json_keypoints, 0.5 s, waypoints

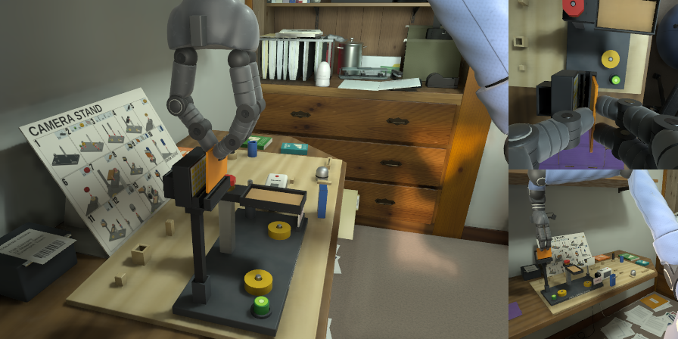R 693 -421 306, -1 0 -100, -66 75 1, 0, tips 0 -10 176, 15 10 177, -15 10 178. Base. Camera 913 -4 461, -51 -77 -39, -83 56 0
{"arm": {"points": [694.0, -421.1, 426.1, 699.8, -428.1, 306.0, 686.7, -413.0, 306.2], "thumb": [0.0, -10.3, 176.1], "index": [15.2, 10.1, 177.5], "middle": [-15.2, 9.6, 177.8]}, "base": [0.0, 0.0, 0.000]}

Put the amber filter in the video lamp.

{"arm": {"points": [692.4, -419.0, 416.9, 699.6, -426.6, 296.9, 686.3, -411.7, 296.9], "thumb": [0.0, 3.4, 169.9], "index": [15.2, 0.5, 174.0], "middle": [-15.2, -0.9, 173.3]}}
